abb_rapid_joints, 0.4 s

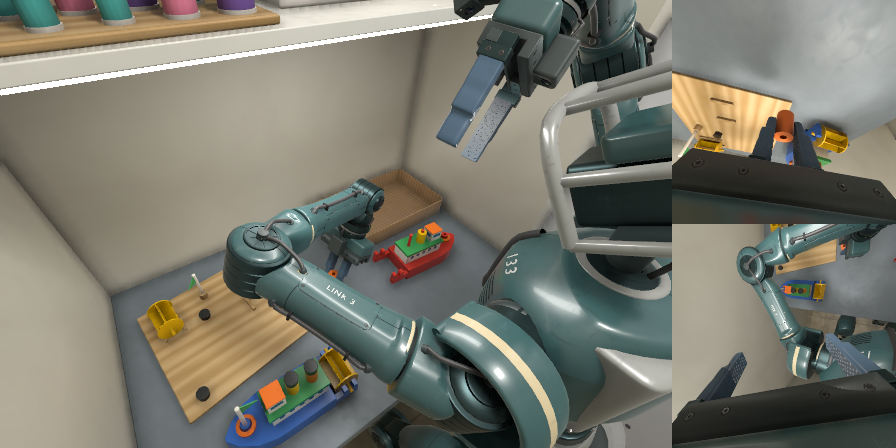R joints 144 -1 -67 70 -39 86 -98, 196 159 544, -5 54 -84, 24 -81 -53, 110. L joints 105 31 -109 108 96 -102 -6, 400 185 112, -8 44 -90, -98 -17 0, 23. Torso joints 379. Base. Camera 18 450 710, 60 -42 -68, -56 -83 2
T_ROB_R: MoveAbsJ [144.1,-0.5,-66.8,70.4,-39.4,86.1,-98.0], vmax, fine, tool0;
T_ROB_R: g_MoveTo 110.0;
T_ROB_L: MoveAbsJ [104.8,30.6,-108.6,108.1,96.5,-102.0,-5.6], vmax, fine, tool0;
T_ROB_L: g_MoveTo 23.1;
Set_torso [379.2];
Set_base [0.0,0.0,0.0];

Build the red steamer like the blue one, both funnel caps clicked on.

T_ROB_L: MoveAbsJ [108.0,8.6,-105.3,98.8,100.9,-100.9,-13.2], vmax, fine, tool0;
T_ROB_L: g_MoveTo 16.3;
